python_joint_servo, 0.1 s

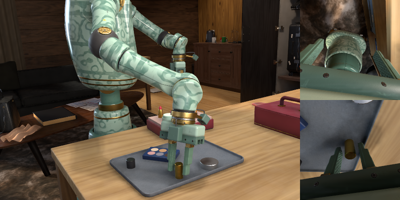R joints -2 60 -5 61 77 -83 -47, 255 -690 31, -15 -21 -97, 78 -62 1, 35. L joints 58 18 -86 104 90 -112 121, 347 23 114, 0 0 -100, 0 -100 0, 110. Torso joints 372. Base. Camera 185 -1395 394, 1 97 -24, 100 -2 -5
right.servo_j([-0.029, 1.054, -0.079, 1.062, 1.337, -1.440, -0.821])
right.gripper.move(0.035)
left.servo_j([1.009, 0.308, -1.495, 1.822, 1.567, -1.946, 2.116])
left.gripper.move(0.110)
torso.move(0.372)
base.move(0.000, 0.000, 0.000)

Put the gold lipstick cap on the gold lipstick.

right.servo_j([-0.029, 1.054, -0.079, 1.064, 1.337, -1.442, -0.820])
right.gripper.move(0.000)
